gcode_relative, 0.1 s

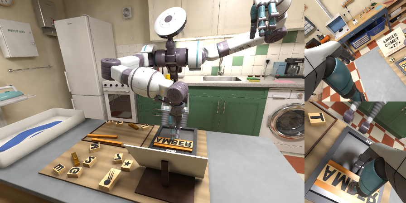R 643 114 868, 41 -1 -91, -91 1 -41, 28, tips 21 34 153, 30 82 154, 6 83 155. L 534 450 1347, 0 0 -100, -100 0 0, 119, tips 21 14 152, 30 -130 154, 6 -130 154. Base. Camera 1287 231 1288, -90 -31 -32, -31 95 -5

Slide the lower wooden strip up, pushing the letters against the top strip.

T1 G91 G1 X3.6 Y0.5 Z0.5 A0.0 B0.0 C0.0 S28.6
